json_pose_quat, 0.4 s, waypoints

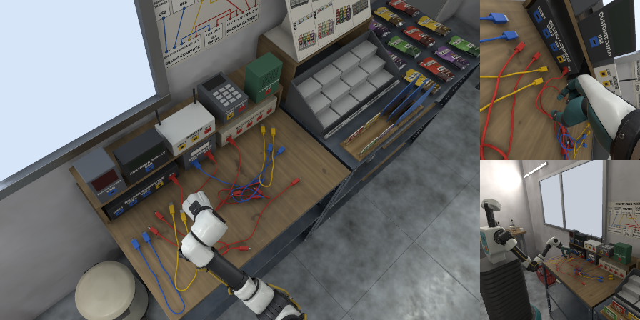R 512 -400 913, -6 -38 -92, 99 -15 0, 13, tips 15 27 124, 16 67 126, 7 43 74, -10 40 66, -22 39 60. Base. Camera 212 -91 1967, 25 -44 -86, -82 -57 5
{"arm": {"position": [0.512, -0.400, 0.913], "rotation": [0.127, 0.743, 0.640, -0.147], "gripper": 0.013, "thumb": [0.015, 0.027, 0.124], "index": [0.016, 0.067, 0.126], "middle": [0.007, 0.043, 0.074], "ring": [-0.010, 0.040, 0.066], "little": [-0.022, 0.039, 0.060]}, "base": [0.000, 0.000, 0.000]}

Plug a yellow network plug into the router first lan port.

{"arm": {"position": [0.546, -0.380, 0.920], "rotation": [0.221, 0.566, 0.777, -0.163], "gripper": 0.014, "thumb": [0.015, 0.026, 0.124], "index": [0.015, 0.067, 0.126], "middle": [0.007, 0.044, 0.073], "ring": [-0.010, 0.040, 0.065], "little": [-0.021, 0.039, 0.059]}}
